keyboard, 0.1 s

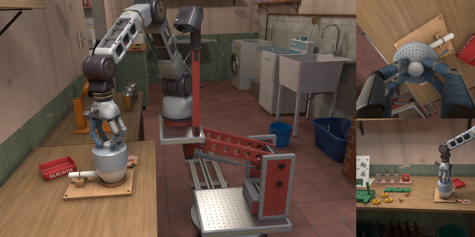R -246 408 887, 0 100 0, -92 0 40, 34, tips 18 -25 147, 18 25 147, -18 25 147, -18 -25 146. Camera 577, -1 35 94, 100 3 0

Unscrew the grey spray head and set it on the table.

> e11
